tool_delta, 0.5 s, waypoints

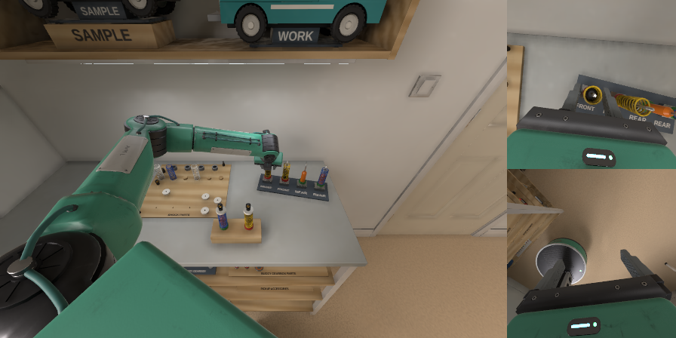R 551 515 6, 0 100 0, 86 0 -51, 110. L 66 561 650, 7 87 49, 99 0 -13, 42. Base. Head 31 41. Camera 660, 0 66 75, 100 0 0

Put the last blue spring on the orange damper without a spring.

R500500500500500500500 L498464426501500499500 B500500500 E499500
